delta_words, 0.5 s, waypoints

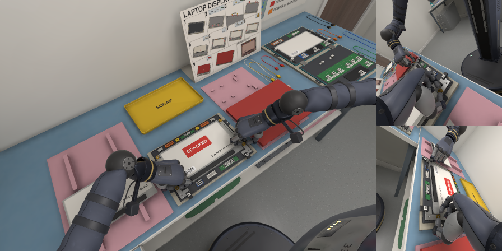R 165 631 357, -6 100 -1, -100 -6 -8, 5, tips 18 32 106, 18 62 108, 6 43 73, -10 40 65, -21 39 57. L -68 630 204, 6 100 1, -99 6 -14, 5, tips 17 -32 106, 18 -62 108, 6 -43 74, -10 -40 65, -22 -39 59. Base. Camera 634, -4 82 58, 100 5 0

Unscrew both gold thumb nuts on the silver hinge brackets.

R right 2 down 1 away 1 cw 41t500500500i500499500m500501501r500500501l500500502 L right 2 down 2 near 1 cw 41 close 1t500500500i500500500m500500501r500500500 B500500500
